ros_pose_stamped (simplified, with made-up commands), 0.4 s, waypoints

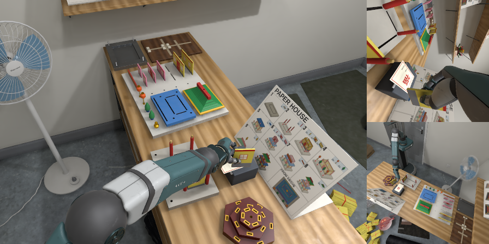R 507 -634 175, -10 -67 -73, 97 -23 7, 2, tips 14 37 124, 24 53 125, 6 55 125. Base. Camera 6 -318 928, 68 -16 -72, -22 -97 1
pose: {position: {x: 0.5070, y: -0.6339, z: 0.1747}, orientation: {x: 0.738, y: 0.567, z: -0.265, w: 0.253}}
gripper: {position: 0.0024}
thumb: {thumb_x: 0.0144, thumb_y: 0.0368, thumb_z: 0.1243}
index: {index_x: 0.0237, index_y: 0.0533, index_z: 0.1252}
middle: {middle_x: 0.0064, middle_y: 0.0552, middle_z: 0.1253}
base: {forward: 0.0000, left: 0.0000, turn_left: 0.000}

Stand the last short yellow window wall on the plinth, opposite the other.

pose: {position: {x: 0.6119, y: -0.5285, z: 0.1876}, orientation: {x: 0.686, y: 0.630, z: -0.233, w: 0.279}}
gripper: {position: 0.0000}
thumb: {thumb_x: 0.0149, thumb_y: 0.0393, thumb_z: 0.1236}
index: {index_x: 0.0233, index_y: 0.0516, index_z: 0.1247}
middle: {middle_x: 0.0059, middle_y: 0.0542, middle_z: 0.1250}
base: {forward: -0.0002, left: 0.0000, turn_left: 0.001}
